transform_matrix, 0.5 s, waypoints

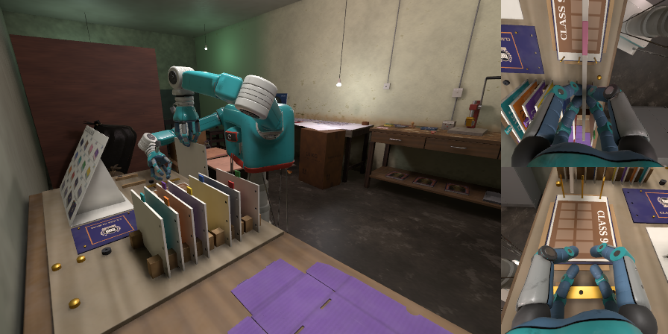R 470 100 71, -28 79 -54, 82 -10 -56, 28, tips 0 -20 123, 20 0 123, 0 21 123, -21 0 123. L 373 297 241, -1 0 -100, -37 -93 0, 4, tips 0 8 122, 9 0 123, 0 -9 123, -9 0 123. Base. Camera 452 1148 410, -32 -90 -30, -94 34 -1
right matrix: 0.503 0.819 -0.276 0.470 0.599 -0.100 0.794 0.100 0.623 -0.565 -0.541 0.071; gripper: 0.028; thumb: 0.000 -0.020 0.123; index: 0.020 0.000 0.123; middle: 0.000 0.021 0.123; ring: -0.021 0.000 0.123
left matrix: 0.929 -0.369 -0.006 0.373 -0.369 -0.929 -0.001 0.297 -0.005 0.004 -1.000 0.241; gripper: 0.004; thumb: 0.000 0.008 0.122; index: 0.009 0.000 0.123; middle: 0.000 -0.009 0.123; ring: -0.009 0.000 0.123
base: 0.000 0.000 0.000

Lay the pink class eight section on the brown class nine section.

right matrix: 0.078 0.974 -0.215 0.477 0.262 0.188 0.947 0.102 0.962 -0.130 -0.240 0.127; thumb: 0.000 -0.021 0.123
left matrix: 0.910 -0.414 -0.003 0.411 -0.414 -0.910 0.001 0.264 -0.003 0.000 -1.000 0.241; gripper: 0.000; thumb: 0.000 -0.014 0.105; index: -0.025 0.000 0.094; middle: 0.000 0.024 0.094; ring: 0.025 0.000 0.093
base: 0.000 0.000 0.001
